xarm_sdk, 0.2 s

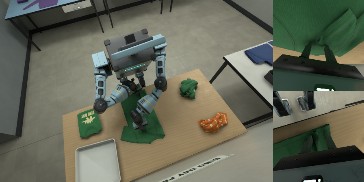R 241 2 36, -1 41 -91, 0 91 41, 42. L 595 -95 32, 38 16 -91, -2 99 16, 42. Base. Camera 821 -157 1131, -48 10 -87, 33 94 -7
right.set_servo_cartesian([240.7, 1.8, 36.0, 156.1, -0.6, -179.9])
right.set_gripper_position(322)
left.set_servo_cartesian([594.8, -95.2, 31.9, 169.9, 22.1, 177.5])
left.set_gripper_position(326)
base.move(0.0, 0.0, 0.0)

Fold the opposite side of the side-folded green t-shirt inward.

right.set_servo_cartesian([241.7, -13.0, 37.5, 163.4, -0.8, -180.0])
left.set_servo_cartesian([594.8, -108.5, 34.1, 176.3, 22.0, 179.0])
